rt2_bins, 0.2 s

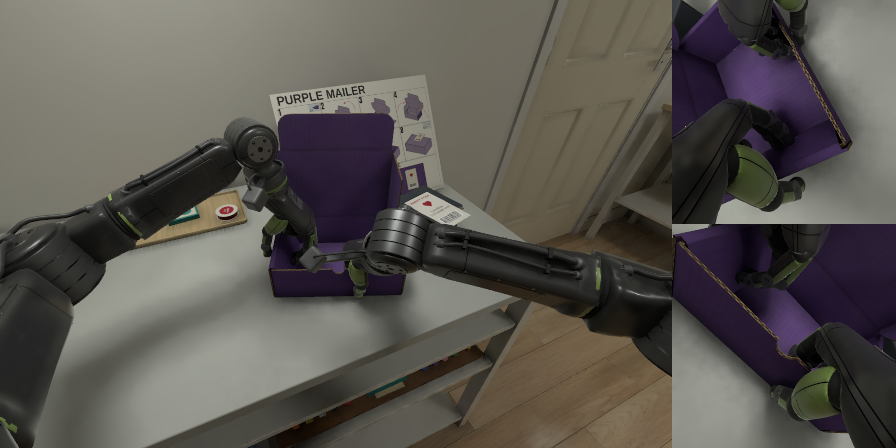R 485 67 17, -1 -1 -100, 90 43 -2, 0, tips 15 40 124, 21 52 124, 4 50 124, -12 47 122, -27 50 109. L 515 218 47, -9 37 -93, -34 86 38, 37, tips 15 -21 124, 24 -71 126, 7 -75 125, -10 -40 67, -22 -39 60. Base. Head 13 37. Camera 104 19 457, 77 18 -61, 22 -97 0

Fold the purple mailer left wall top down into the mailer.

0 128 128 128 128 128 128 254 128 128 128 128 128 128 128 128 128 128 128 128 128 128 128 128 128 126 137 117 128 166 128 126 128 128 128 128 128 128 128 128 128 128 128 128 128 128 128 128 128 128
